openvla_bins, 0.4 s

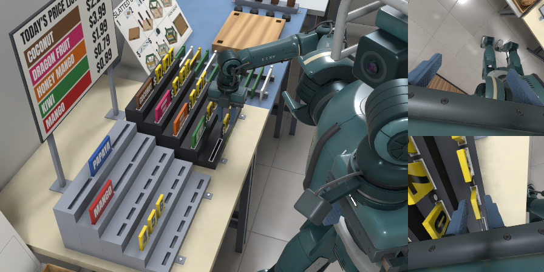R 71 -55 1502, -1 74 67, 95 22 -23, 28. L 176 142 567, -1 74 67, -21 -65 73, 110. Base. Camera 1025, 1 -74 -67

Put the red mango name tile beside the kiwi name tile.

110 111 81 128 128 128 65 128 128 128 128 128 128 255 128 128 128
